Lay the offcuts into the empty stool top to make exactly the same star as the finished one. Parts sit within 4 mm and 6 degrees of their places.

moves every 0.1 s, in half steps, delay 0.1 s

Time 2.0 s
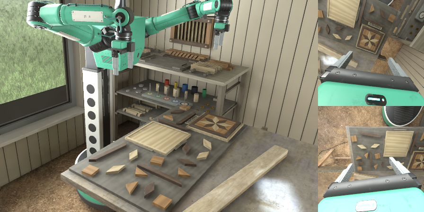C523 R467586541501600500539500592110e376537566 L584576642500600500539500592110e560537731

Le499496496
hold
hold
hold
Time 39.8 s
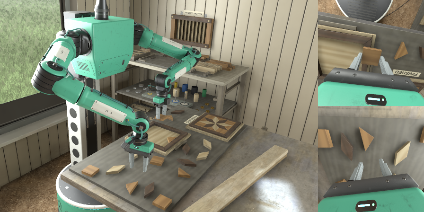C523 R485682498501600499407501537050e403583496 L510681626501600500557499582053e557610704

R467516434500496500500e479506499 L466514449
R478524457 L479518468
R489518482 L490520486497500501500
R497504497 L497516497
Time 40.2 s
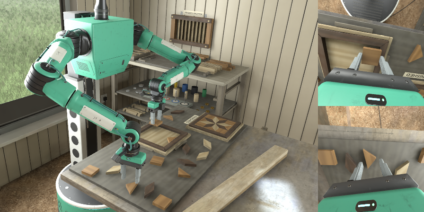C523 R480687488501600500407501536050e399585496 L505684618501600500556499583053e555615694

L499510502
hold
hold
hold
hold
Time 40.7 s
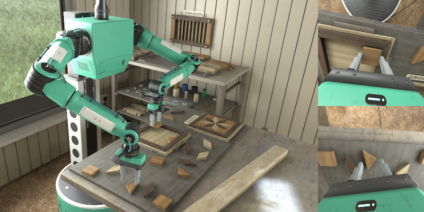C523 R480687487501600500407501536050e399585496 L505686617501600500556500583053e555615694

L501498504
R503496505 L502498507
R502496507
hold
L499500502
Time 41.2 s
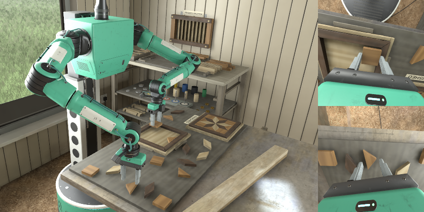C523 R481686488501600500407501536050e399585496 L505686618501600500556500583053e555615695

hold
hold
L499502502
L499506502
L497508501
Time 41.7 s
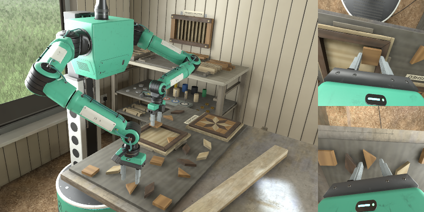C523 R481686488501600500407501536050e399585496 L505686618501600500556500583053e555616695

R499498502 L497510501
R499510502500498500500 L499510502501500498500
R499522502 L501510503
R499524502 L501506504
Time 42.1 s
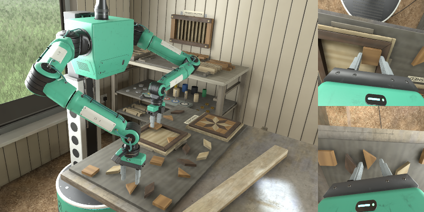C523 R481688488501600500406501535050e400586496 L505689618501600500556499583053e554617694

R499518502 L499502510
R499510502 L497500509
hold
hold
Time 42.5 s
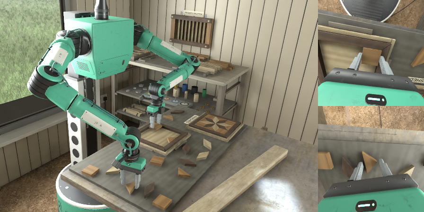C523 R481692488501600500406501535050e401588497 L505690619502600500556499583053e554617695

R499496502500500500483 L499500504502500501510
L499500504500500500507
hold
L499498502
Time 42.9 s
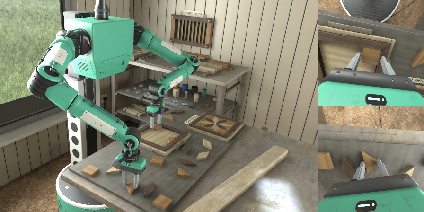C523 R481692488501600500406501535037e401588497 L505690619502600500556499583060e554617695

hold
R499498502500500500494
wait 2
R501474504 L499488502
R501452504500502500500 L502478507500500500490
